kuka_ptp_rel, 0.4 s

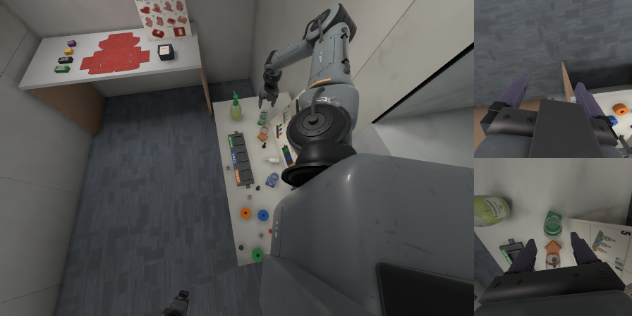R joints 56 101 -114 73 -35 20 -37, 116 -764 177, 0 0 -100, -95 -31 0, 68. L joints -20 2 -3 122 3 -102 1, 314 235 166, 0 0 -100, 0 -100 0, 94. Torso joints 615. Base. Head -80 66. Camera 170 -58 925, 7 -40 -91, -98 -18 0

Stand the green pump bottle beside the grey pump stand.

R: PTP_REL {A1 -1.05, A2 -5.25, A3 -6.58, A4 -4.07, A5 8.01, A6 2.14, A7 9.35}
